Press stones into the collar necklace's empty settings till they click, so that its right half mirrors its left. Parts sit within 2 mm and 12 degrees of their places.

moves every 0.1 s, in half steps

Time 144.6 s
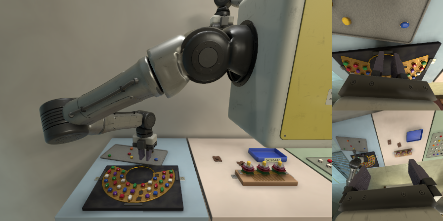C515 R565472464500600500600500502094e634440423 L477599422500600500595500470021e437533353

L426506586500518502500
L428508586502520502500
L432512579502520500500
L439514569500518500500
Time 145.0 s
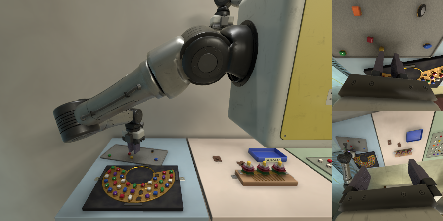C515 R565472464500600500600500502094e634440423 L461600440501600500590500457021e440536362

L456514550500516502500
L472516533500512502500
L485520515
L496520504
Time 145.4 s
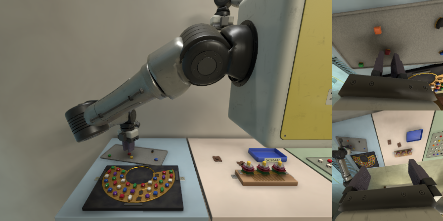C515 R565472464500600500600500502094e634440423 L454603448500600500586499450021e444538369

L500512500
hold
hold
hold
L500512500
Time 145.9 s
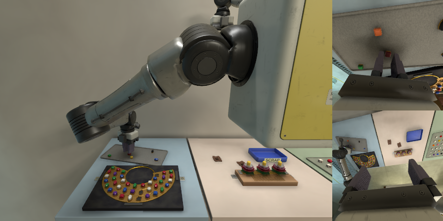C515 R565472464500600500600500503094e634440423 L454605448500600500586500450021e444539369

L500522500500502500500
L502520498
L502512500
hold
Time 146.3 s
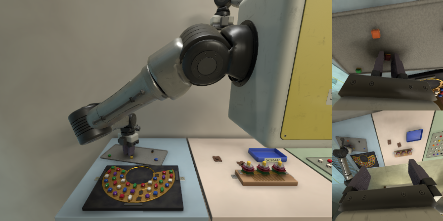C515 R565472464500600500600500502094e634440423 L454609447500600500586500449021e445541369

hold
hold
L500500500502500500479
hold
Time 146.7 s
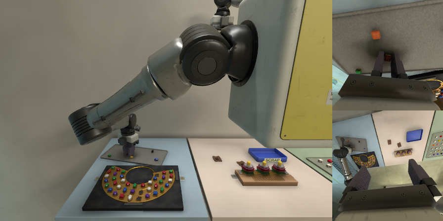C515 R565472464500600500600500502094e634440423 L454609448500600501586500449021e445541369

hold
hold
hold
hold
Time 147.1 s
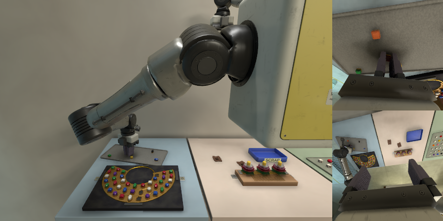C515 R565472464500600500600500502094e634440423 L454609448500600501586500449012e445541369

hold
hold
L500482500
L500464496
L505462480500510500500
